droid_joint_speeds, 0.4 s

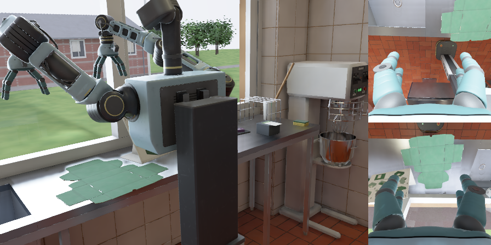R joints 123 -12 -102 20 -61 114 125, 537 -13 1433, 0 0 -100, 0 100 0, 112, tips 19 -66 131, 19 66 131, -19 66 131, -19 -66 131. L joints -10 136 21 89 -45 95 -76, 431 368 1406, 0 0 -100, 0 -100 0, 112, tips 19 66 131, 19 -66 131, -19 -66 131, -19 66 131. Torso joints 896. Base. Camera -795 663 1553, 75 -62 -24, -64 -77 -4

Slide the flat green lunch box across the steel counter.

[0.00, 0.00, 0.00, -0.01, 0.00, 0.00, -0.01, 0.00, 0.000, 0.000, 0.000, 0.000, 0.000, 0.000, 0.000, 0.000, 0.000, 0.000, 0.000, 0.000, 0.00, 0.00, 0.00, 0.00, 0.00, 0.00, 0.00, 0.00, 0.000, 0.000, 0.000, 0.000, 0.000, 0.000, 0.000, 0.000, 0.000, 0.000, 0.000, 0.000, 0.000, 0.023, 0.052, -0.032]
